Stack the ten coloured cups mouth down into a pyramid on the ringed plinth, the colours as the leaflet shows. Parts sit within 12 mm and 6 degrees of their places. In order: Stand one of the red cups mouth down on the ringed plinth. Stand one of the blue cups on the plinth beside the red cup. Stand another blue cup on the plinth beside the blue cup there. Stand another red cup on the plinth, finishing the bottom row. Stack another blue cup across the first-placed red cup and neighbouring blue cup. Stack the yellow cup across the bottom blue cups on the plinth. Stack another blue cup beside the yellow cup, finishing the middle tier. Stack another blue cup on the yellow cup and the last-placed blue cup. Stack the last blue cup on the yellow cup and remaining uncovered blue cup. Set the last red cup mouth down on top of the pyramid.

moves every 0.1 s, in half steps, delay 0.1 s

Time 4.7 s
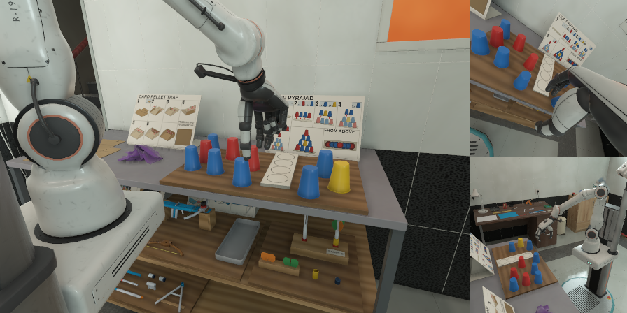C519 R513555425499600498548503587089t521511677i534621678m509621678r486557594l470556585e420437361

R479508607504510499500
R480506606504510499500
R482506605503510497500
R482504599503508497500
R482504589504508499500
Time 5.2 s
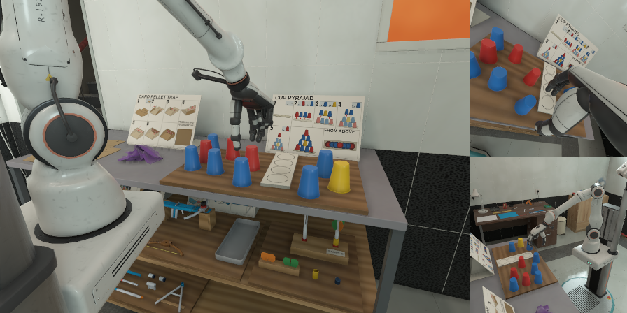C519 R508558453500600498557502582089t521511677i534622678m509621678r486557594l470556585e428437366

R484504585504508499500
R485504579503508497500
R485504579503506497500
R484506582502506499500
R485508589502508499500
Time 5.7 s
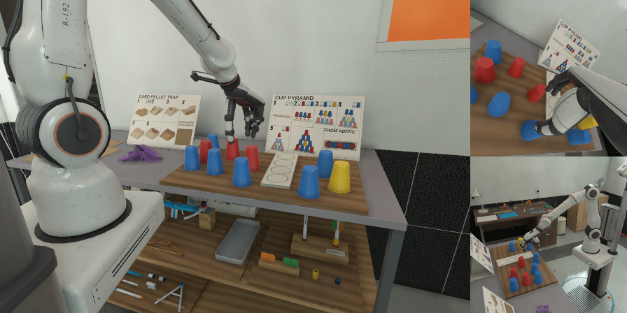C519 R504560475500600499562501578089t521511677i534621678m509621678r486557594l470556585e434439376

R483508596503510500500
R481508603503510500500
R480510606502510499500
R482512608503510497500
R483512603503510497500
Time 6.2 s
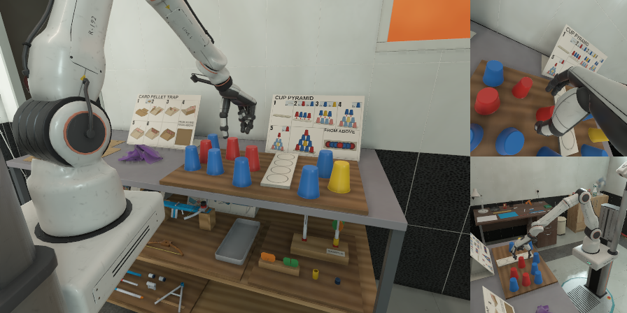C519 R499563502499600498569502572089t521511677i534622678m509621678r486557594l470556585e440444394

R484512598503510497500
R485514587503508497500
R489518566502506499500
R494516543502504499500
R498510520
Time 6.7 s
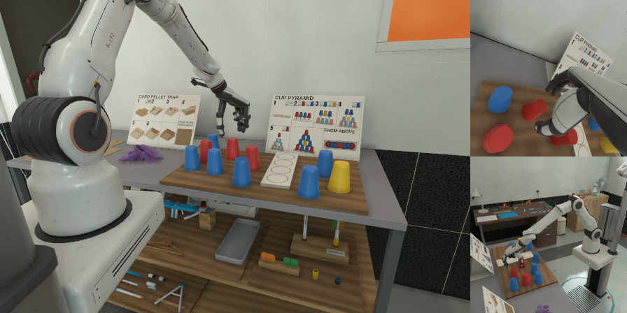C519 R495567525499600498575502567089t521511677i534622678m509621678r486557594l470556585e442455413

hold
R500496497
hold
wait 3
R500496497
hold
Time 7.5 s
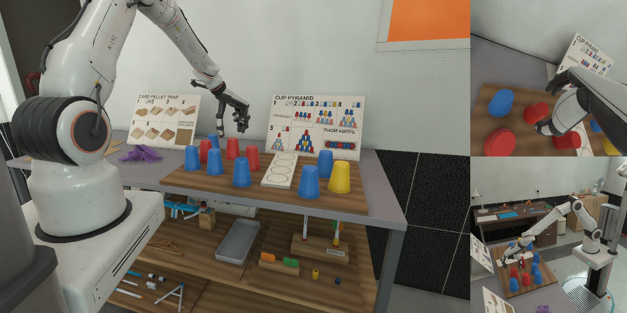C519 R495568527500600499575500566089t521511677i534622678m509621678r486557594l470556585e442456415

R500498497
hold
Rt500501500m500499500
R502514496t500506500i500494500m500494500
R504542492t500512500i500488500m500488500
R504558492t500512500i500488500m500488500
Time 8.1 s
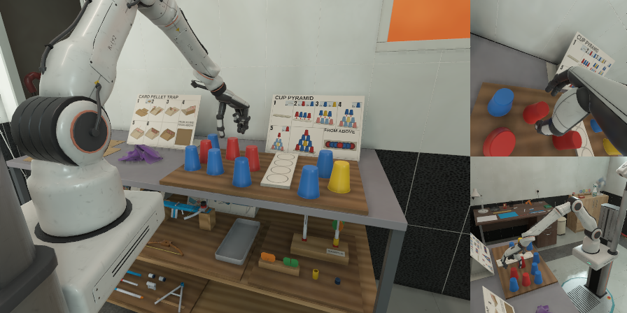C519 R496570526500600499575500566081t521515677i534618678m509617678r486557594l470556585e443457415

R503554495t500510500i500488500m500488500
R502534496t500509500i500488500m500488500
R499520496t500509500i500488500m500488500
Rt500509500i500495500m500495500
R499500498t500499500i500499500
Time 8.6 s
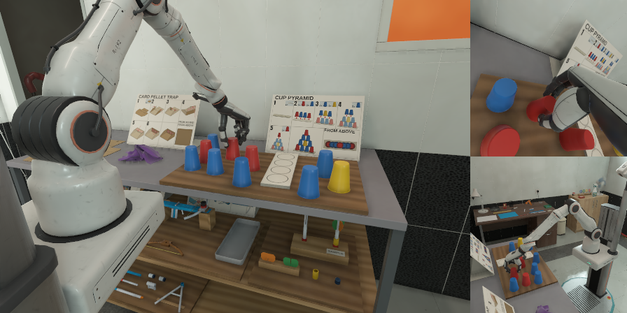C519 R496581525500600499575501566046t521530677i534598678m509598678r486557594l470556585e444460419

Rt500502499i500498499m500499499r500500499l500500498
Rt501504499i499496499m500497499r500500496l500500496
Ri500497499r500500496l501500496
R503488497500502500500t501506499i500496499m500496499r500500496l501501496
R507470497r500500496l501501496
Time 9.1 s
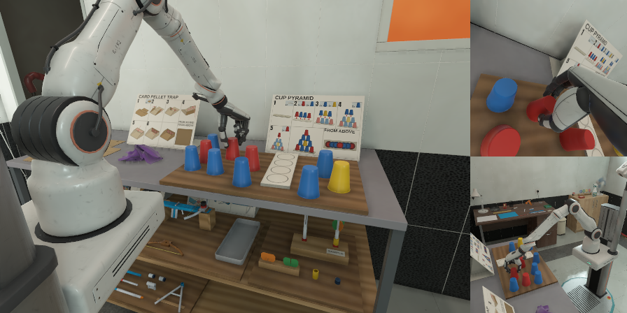C519 R496581525500600499575501566045t522531677i534597678m509597678r486557590l470556581e444460419

R529458495502508499500i499497500r500500496
R556460490500516500500t500506499r500501496l500501497
R580472487500522500500
R595482484500526500500r499501497l500501497
R604490483500530500500
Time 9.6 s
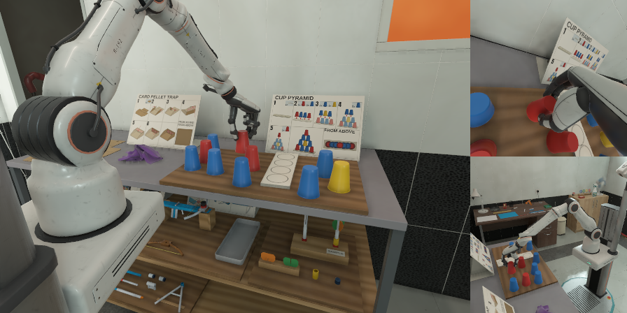C519 R510572523500600500583500556044t522531676i533597678m509596678r487558584l470558576e447460417

R607492483500530500500r499502498
R606496481500530497500
R606498481500530497500
R600498483500530497500
R594500486500526497500
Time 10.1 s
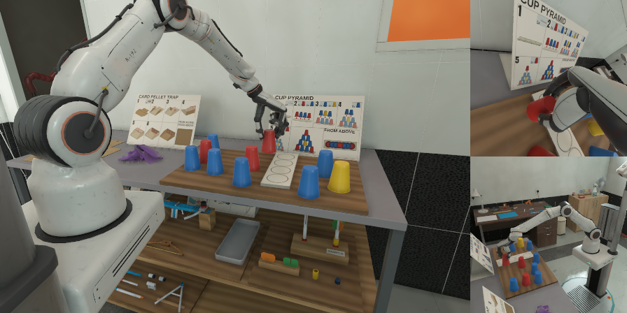C519 R539571519499600500595501530044t522531676i533597678m509596678r486559582l470558574e458468421

R574506489500520497500
R554512490500516497500
R529512495
R509504498500502497500
hold
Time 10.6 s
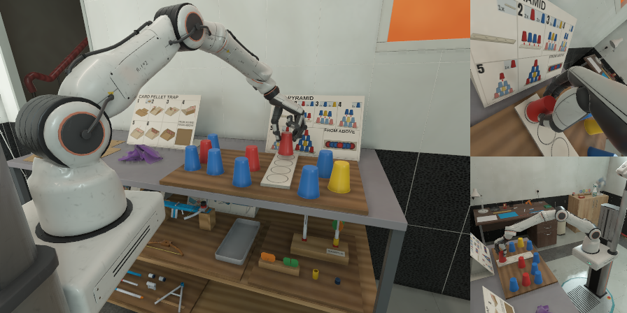C519 R554574517499600500599501516044t522531676i533597678m509596678r486559582l470558574e466479425

hold
R499498498499500498500
R499498498
R499500498
R497508497
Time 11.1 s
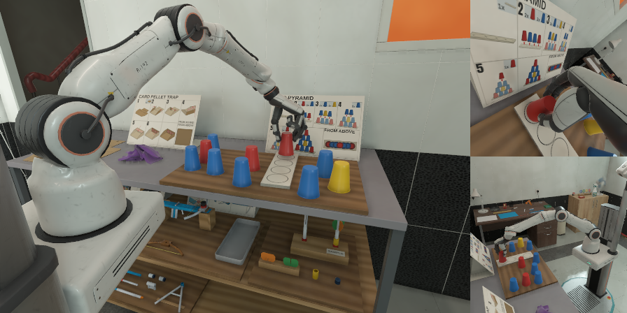C519 R554574517500600499599500516044t522531676i533597678m509596678r486559582l470558574e466479425

R497516497
R497516497
R499510498
R499504498
hold
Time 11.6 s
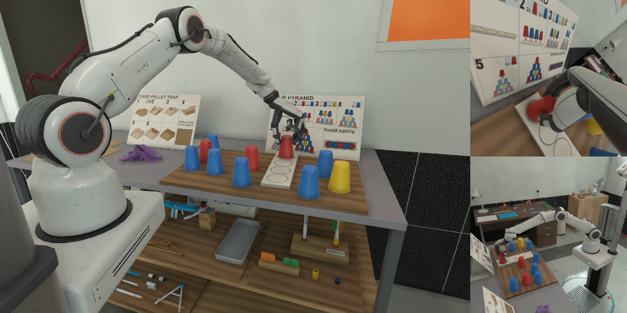C519 R554578516500600499599500516044t522531676i533597678m509596678r486559582l470558574e467480426

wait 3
R496498498
hold
hold
Ri500497499
Rt500502500i500499500m500499500
Rt500499500i500501500m500501500
hold
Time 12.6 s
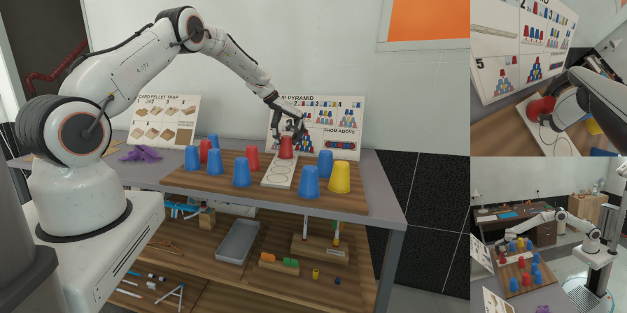C519 R554578516500600499599500516044t522531676i534597678m509596678r486559582l470558574e467480426

R499496498t500498500i500502500m500502500
R499494498t500498500i500502500m500502500
R499490498t500497500i500504500m500503500
R497480497t500492500i500511500m500511500r500498504l500499502
R497470497t500487500i500515500m500516500r501496505
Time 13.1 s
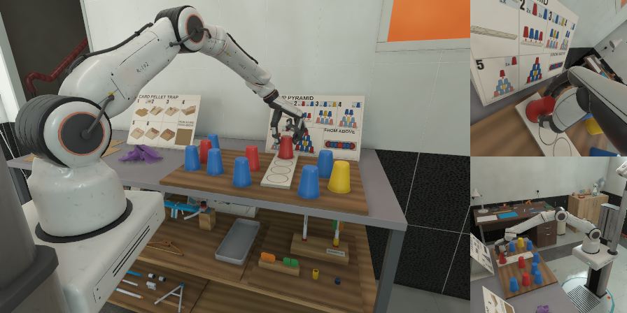C519 R554577516500600499599500516053t521527676i534602678m509601678r486559582l469558574e466480426

R499456498t500484500i500517500m500518500r500499508l501498507
R500448497t500489500m500512500r500500506l501499506
R506450488t500496500i500506500r500501505
R514458473500496500500r500500503l500500503
R531474449500492500500r500500502
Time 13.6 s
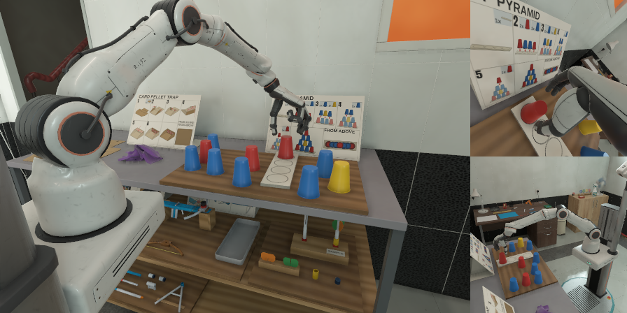C519 R555566515500600499599500516089t521511676i534621678m509621678r486557592l470556582e465476423

R545488428500488500500l500500502
R552500414501486502500r500500501
R555504409501486502500
R555506406500486500500
R554506410500486500500
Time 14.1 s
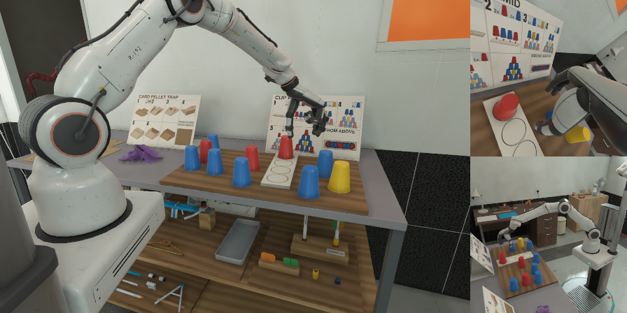C519 R568564494500600499596500528089t521511677i534621678m509621678r486557594l470556584e469467412

R551508417500486500500
R545508425500488500500
R535508441502492499500
R526504456502494499500
R513500474
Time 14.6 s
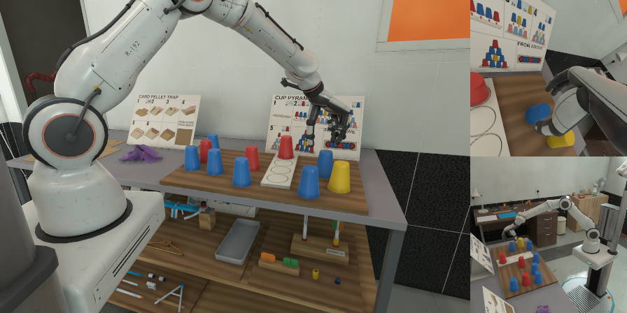C519 R580567475500600500592500539089t521511677i534621678m509621678r486557594l470556584e474464401

hold
hold
R497498500
R499504498t500503500i500498500m500497500
R496526498t500509500i500492500m500492500
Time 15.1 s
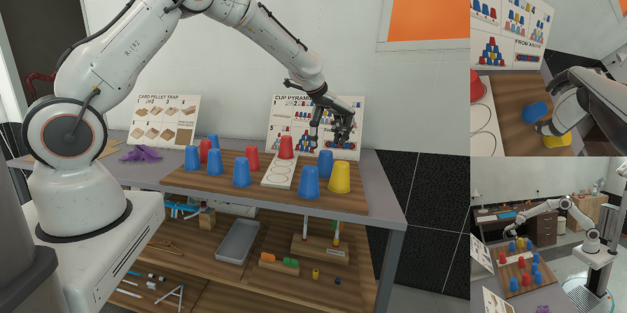C519 R581567473500600500592500539089t521512677i534621678m509621678r486557594l470556584e475464400

R496548498t500512500i500489500m500488500
R496558498t500511500i500488500m500488500
R497550497t500510500i500488500m500488500
R497530497t500509500i500487500m500488500
R497512497t500509500i500489500m500489500
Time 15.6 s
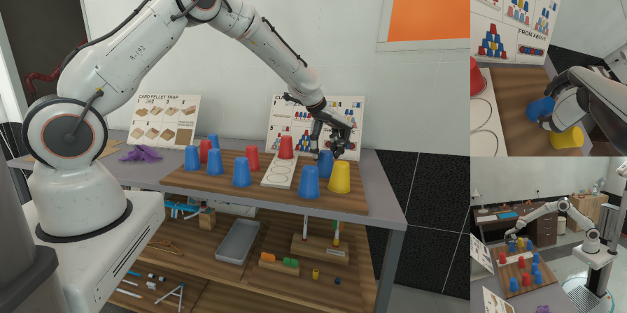C519 R581580473500600499592500539055t521528677i534604678m509603678r486557594l470556584e478467402

R499500498t500509500m500495500
Rt500500499i500499499m500500499
Rt500504499i500498499m500498499r500501497l501500498
Rr500500496l501501496
R497494500t501506499i499496499m500496499r500500496
R494480502t501506499r500500496l501501496
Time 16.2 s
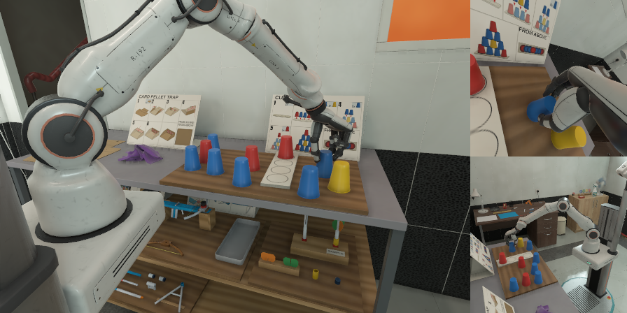C519 R581581473500600500592500539045t521531676i534598678m509598678r486557591l470557581e479468402

R488464504500502500500m500496499r500500496l500501497
R473458517500506500500i500496500r500500496l500500497
R454466532500510500500t500506499r500501496l500501497
R432476547500512500500
R420486554498516501500r499501497l500501498
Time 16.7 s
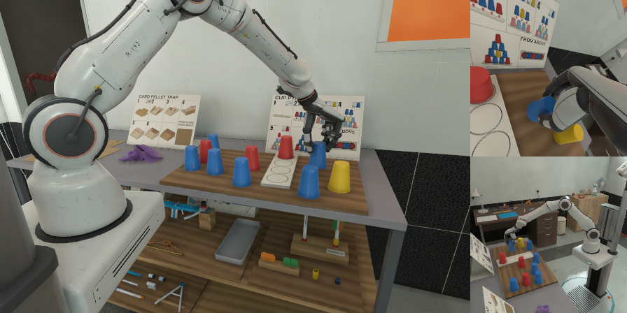C519 R574573478500600500594500534044t522531676i534596678m509597678r486558584l470558576e474464403

R417490560497518500500
R417494560497516500500r499502498l500500499
R423496554500514500500
R434498546500514500500
R450508533498510501500
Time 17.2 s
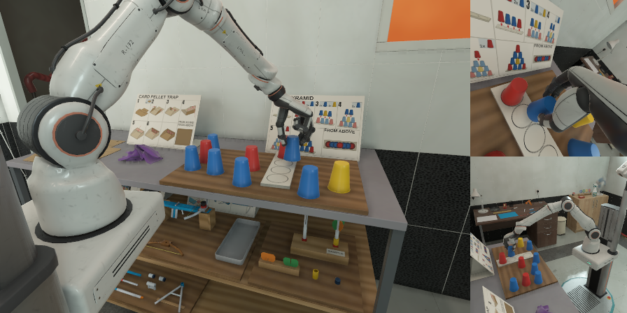C519 R554572494501600500598499520044t522531676i534596678m509597678r485560582l469559574e463462410

R466514522498506501500
R485510510
R494502502501500502500
hold
hold
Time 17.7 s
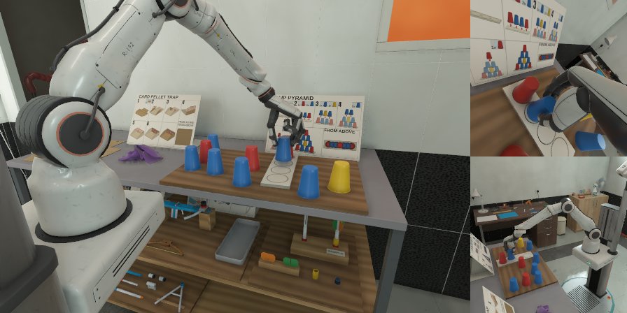C519 R548574498500600500599500515044t522531676i534596678m509597678r485560582l469559574e461463414

R499510498
R500520500
R500520500
R499510498
hold
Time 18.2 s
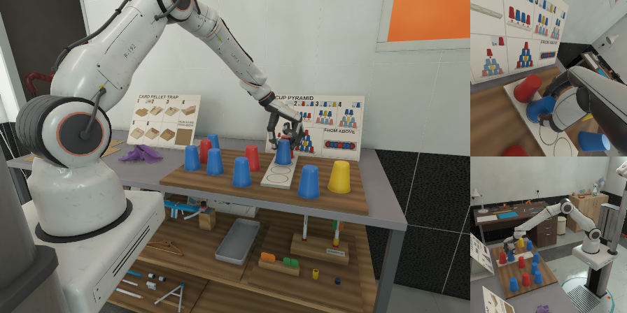C519 R548577498500600500599500516044t522531676i534596678m509597678r485560582l469559574e462465415

R499500498
hold
R499498498
Rt500504499i500498499m500498499
Rt500501500i500499500m500499500
R499500498t500499500i500501500m500501500
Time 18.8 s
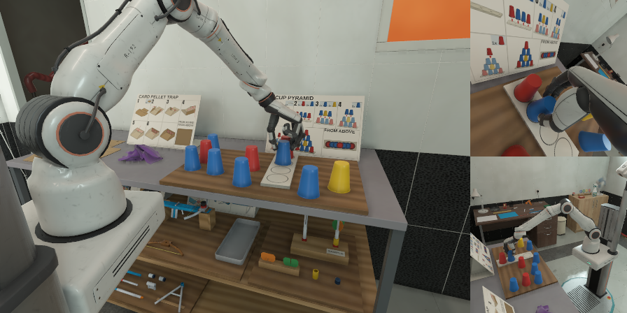C519 R548578498500600500599500516044t521531676i534596678m509597678r485560582l469559574e462465415

Rt500499500i500502500m500502500
R499496498t500498500i500502500m500502500
R499492498t500498500i500503500m500503500
R499488498t500495500i500507500m500507500r500499502l500499502
R499482498t500490500i500513500m500512500l500500504
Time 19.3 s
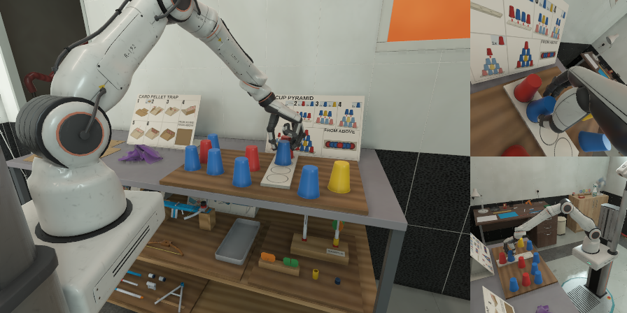C519 R548578498500600500599500516049t521529676i534599678m509599678r485560582l469559574e462465415

R499472498t500486500i500516500m500516500r501496505l501498507
R499456498t500485500i500516500m500516500r501496505
R496446495t500492500m500510500r500497505l500500502
R488448489500498500500r500500503l500500502
R476456480500496500500r500501502l500500502
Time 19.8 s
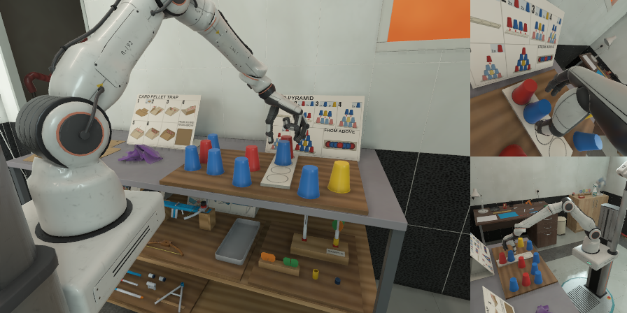C519 R548569498500600500599500516089t521511676i534621678m509621678r486555589l469557581e460462412

R459468462500492500500r500501502
R440480445498488501500r500501502l501499501
R429492434498486501500r500501502l501499501
R425500432498486501500r500501502l501499501
R423506431498486501500
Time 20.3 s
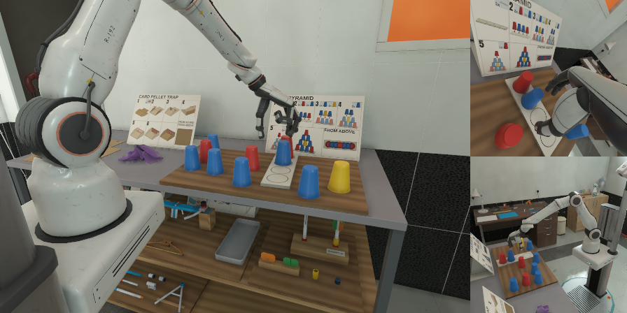C519 R536562487501600500597499524090t521511676i534622678m509622678r486556592l470556584e451450400

R425510432498486501500
R425512432500486503500
R426512431500486503500
R433512436498488501500
R439514444497490503500
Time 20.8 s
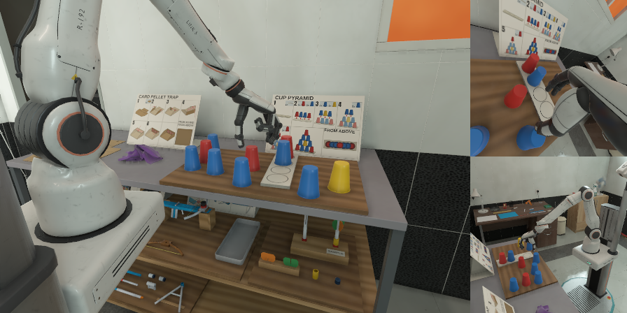C519 R515564469501600500593499537090t521511676i534622678m509622678r486557593l470555584e438440383

R452512457498492504500
R465510469500494503500
R481506482
hold
hold
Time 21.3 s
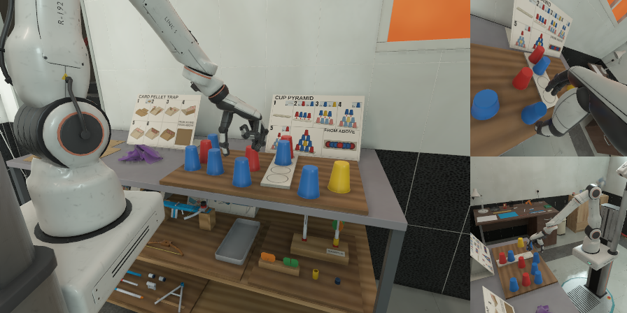C519 R504567459501600500590499543090t521511676i534622678m509622678r486557593l470555584e431438374

R500500500498500501500
R500500500
R500504500t500504500i500498500m500497500
R501528502500498500500t500509500i500492500m500492500
R501554502t500512500i500489500m500488500
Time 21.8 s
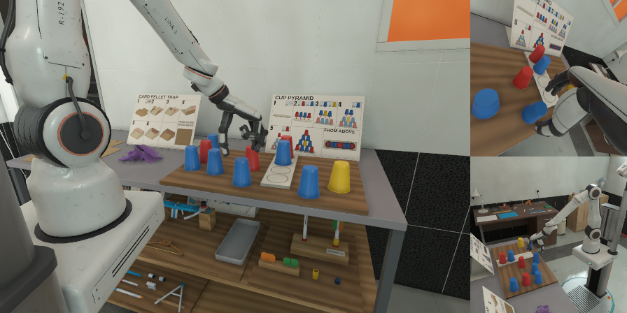C519 R504568459500600500590500543088t521512676i534622678m509621678r486557593l470555584e431438374

R501560502t500511500i500489500m500488500
R500550500t500510500i500488500m500488500
R499532498t500509500i500487500m500488500
R499516498t500509500i500488500m500489500
Rt500509500i500494500m500495500
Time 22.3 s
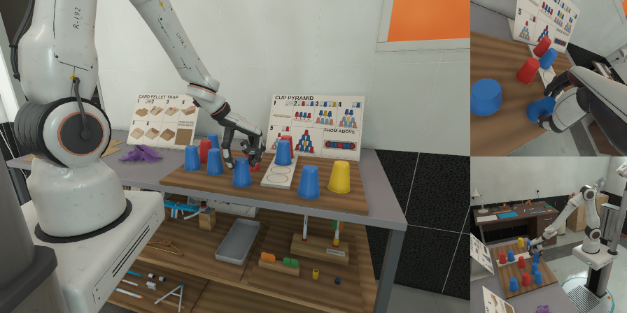C519 R504581459500600499590501544052t521529677i534602678m509601678r486557593l470555584e437440383

Rt500499499i499499499m500499499
Rt501503499i499499499m500498499r499501497l500501498
Rm500497499r500500496l501500496
Rt501506499i500497500m500496499r500500496l501501496
Rr500500496l501501496
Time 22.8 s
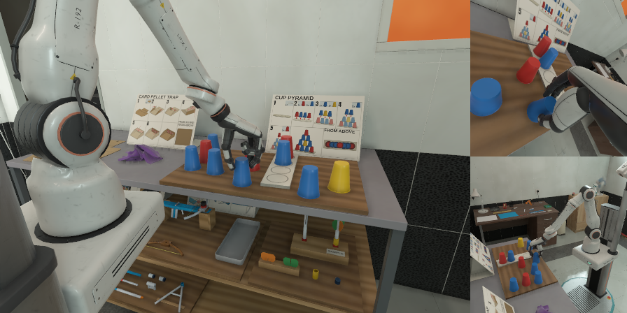C519 R504581459500600499590500544046t521530676i533597678m509598678r486557591l470556582e438440383

R500500497t500506499r500500496l500501497
R502502499r500501496l500500497
Rr500501496l500501497
hold
Rr499502498l500501498
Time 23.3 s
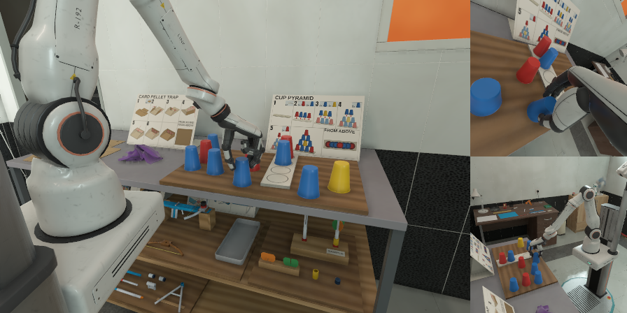C519 R504581459500600499590500544044t521531676i534596678m509598678r486558584l470557577e438441384

hold
R500492500
R503478500r500501499
R513466507500502500500
R531462516500508500500
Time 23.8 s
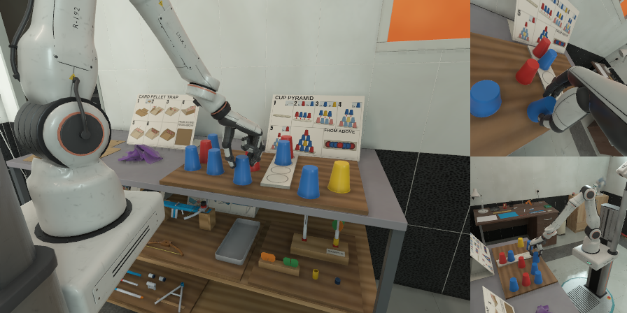C519 R505579460500600499590500544044t522531676i534596678m509598678r486560582l469558575e437440382

R555466530500512500500
R577478541500516500500
R590488548500520500500
R591492549500522500500
R589494546500520497500
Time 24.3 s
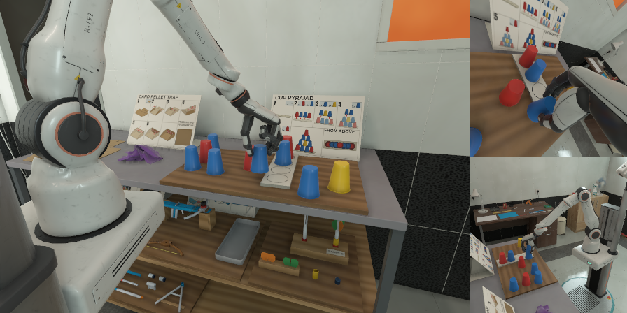C519 R523572470499600499595501530044t522531676i534596678m509598678r486560582l469558575e443443389

R581496543500518497500
R565502535500516497500
R549510525502512496500
R526512513502506496500
R510504502
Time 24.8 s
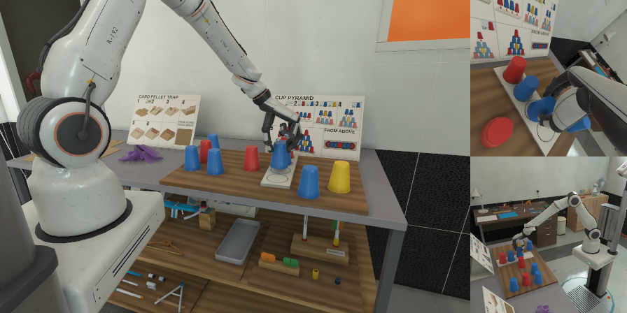C519 R541574479499600499599501516044t522531676i534596678m509598678r486560582l469558575e455452402

hold
R499496498
hold
R500504500
R501514502t499505499
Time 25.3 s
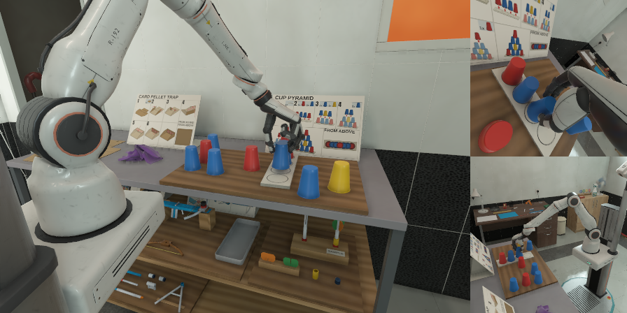C519 R542574480500600499599500516044t522531676i534596678m509598678r486560582l469558575e456453403

R501518502
R500514500
R499508498
R499502498
hold
